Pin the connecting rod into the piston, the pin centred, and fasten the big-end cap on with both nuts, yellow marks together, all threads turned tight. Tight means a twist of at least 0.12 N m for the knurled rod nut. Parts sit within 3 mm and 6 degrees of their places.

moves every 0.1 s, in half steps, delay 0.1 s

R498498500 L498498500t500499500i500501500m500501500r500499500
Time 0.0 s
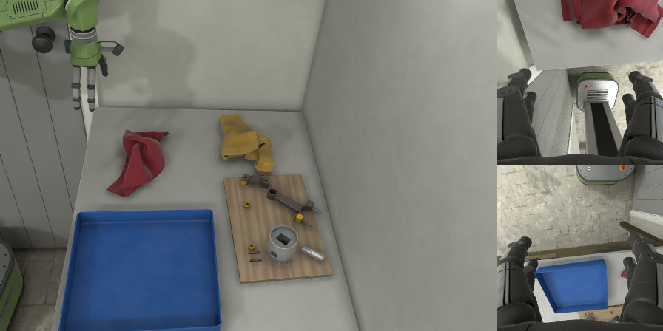C545 R382694417500600500502500600126t518426647i518574647m482574647r482426647e309659419 L421706517500600500498500400126t518574647i518426647m482426647r482574647e346659518

R501498506500492500500t500506500i500494500m500494500r500506500 L496496501500500498500t500494500i500506500m500506500r500494500
R508500514500480500500t500512500i500489500m500489500r500511500 L494492500500500494500t500488500i500512500m500512500r500488500
R518500528500460500500t500511500i500489500m500489500r500511500 L490486501499500490500t500489500i500512500m500512500r500488500
R530500544500440500500t500509499i500489499m500489499r500511499 L485480500500500485500t500491500i500511500m500511500r500489500
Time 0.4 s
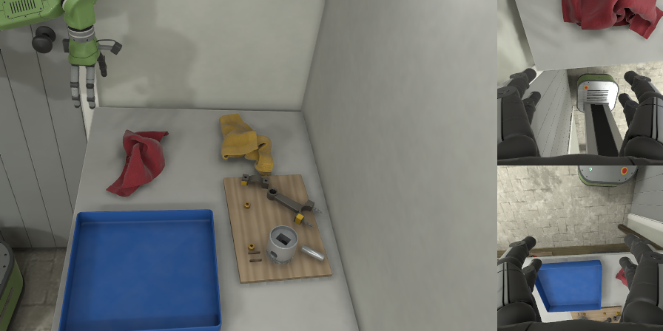C545 R383694419499600500491500600114t518435647i518565647m482565647r482435647e310659419 L421706517503600500498500400114t518565647i518435647m482435647r482565647e344660518

R537500555500424498500t500506500i500489500m500489500r500511500 L484476502499500482500t500494500i500511500m500511500r500489500
R540500560501418498500t500505500i500490500m500490500r500510500e541496514 L482474501499500480500t500495500i500504500m500504500r500496500
R541500562502416500500t500506500i500495500m500495500r500505500e544494518 L482472501499500480500t500495500i500504500m500504500r500496500
R543500561500414500500t500507500i500497500m500497500r500503500e546492519 L482472501501500479500t500501500i500502500m500502500r500498500
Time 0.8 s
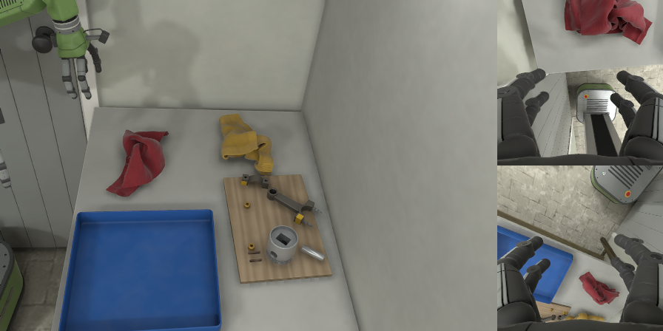C545 R392694431500600500439500580094t518443647i518553647m482553647r482447647e318657421 L418700517517599500498500400095t518557647i518445647m482445647r482555647e336664518

R542500559500414498500t500506501i500485500m500485500r500515500 L484474502501500479500t500494501i500518500m500518500r500482500
R542500559501416498500t500498500i500499500m500499500r500501500 L484474500499500480500t500501500i500502500m500502500r500498500
R541500562501416498500t500499500i500499500m500499500r500501500 L482474501499500480500t500497500i500503500m500503500r500497500
R541498562501414498500t500500499i500506500m500506500r500494500 L482474501499500480500t500499499i500493499m500493499r500507499
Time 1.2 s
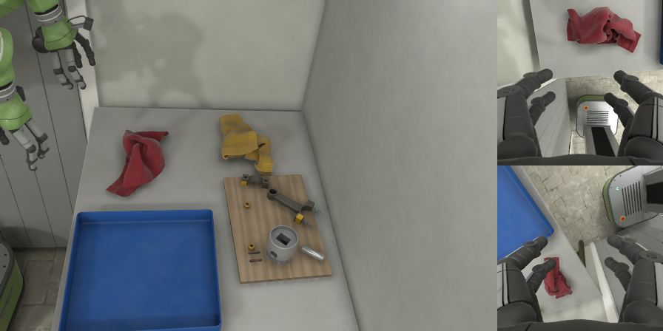C545 R401695444499600499404499528083t518447647i518546647m482546647r482454647e328654426 L415694517533595499498500400084t518554647i518454647m482454647r482546647e326669518

R542498559502414500500 L482474501499500480500
R542500559502414500500e545468530 L482474501501500479500
R542502559501416498500 L484476500501500479500
R539500556501422498500 L484476500499500480500
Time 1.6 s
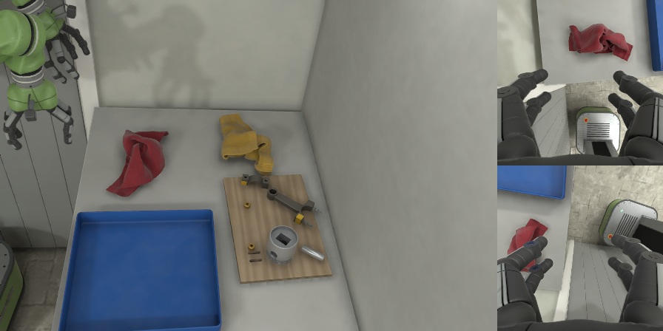C545 R410695457499600499406499465086t518448646i518550647m482550647r482450647e338648432 L412689518547588499498500400088t518552647i518448646m482448646r482552646e317672518

R532500545501436498500 L486482502498500484500
R521498532501454498500 L490486501499500490500
R510500516501474498500 L494494500500500494500
R503498505501490498500
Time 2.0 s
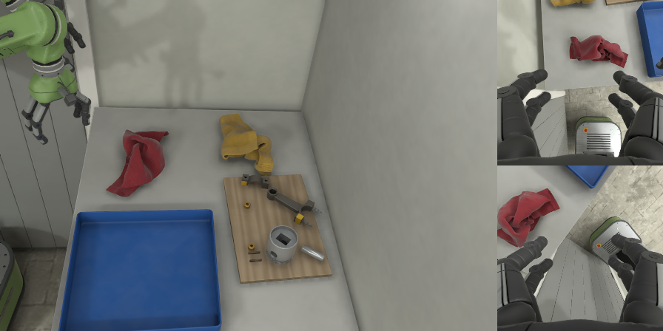C545 R417695466499600499429499429086t518448646i518550647m482550647r482450647e346644438 L410685518556583499498500400088t518552647i518448646m482448646r482552646e310675518

L497498497
hold
hold
R498500499
hold
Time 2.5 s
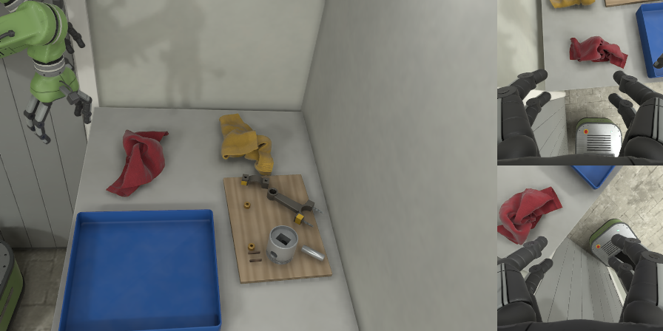C545 R417695466500600500431500428086t518448646i518550647m482550647r482450647e346644438 L410685518557582499498500400088t518552647i518448646m482448646r482552646e309675518

R495500497 L496498499
hold
hold
hold
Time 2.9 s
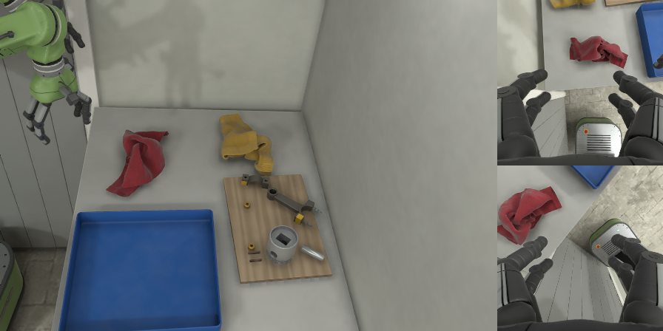C545 R417696466500600500431500428086t518448646i518550647m482550647r482450647e345644438 L410685518557582499498500400088t518552647i518448646m482448646r482552646e309675518

hold
B503499501
B509497502
B515494503
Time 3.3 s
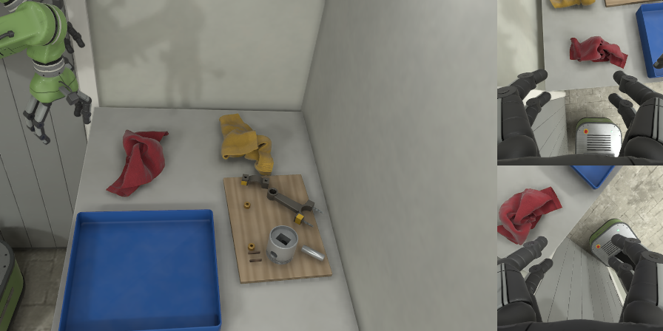C545 R417695466500600500431500428086t518448646i518550647m482550647r482450647e346644438 L410685518557582499498500400088t518552647i518448646m482448646r482552646e309675518

B521491504
B526489505
R503500495 B531488506
B536486507
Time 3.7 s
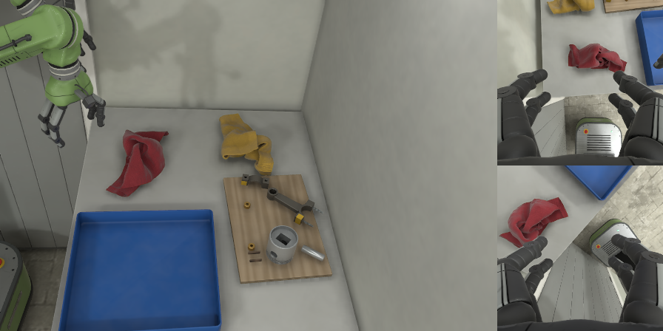C545 R427695464500600500432500427086t518448646i518550647m482550647r482450647e355644435 L419685515557582500500500400088t518552647i518448646m482448646r482552646e317675515

B540485508
B544483508
B548482509
L500498498 B551480510
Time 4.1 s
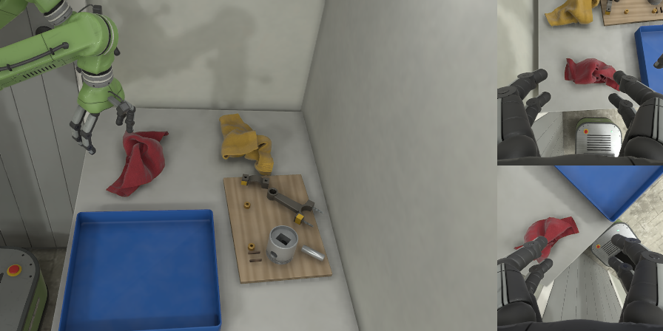C545 R445695461500600500433500425086t518448646i518550647m482550647r482450647e372644430 L436685512557582501502500400088t518552647i518448646m482448646r482552646e333675509

B554479511
B556478511
B558478511
B558478511
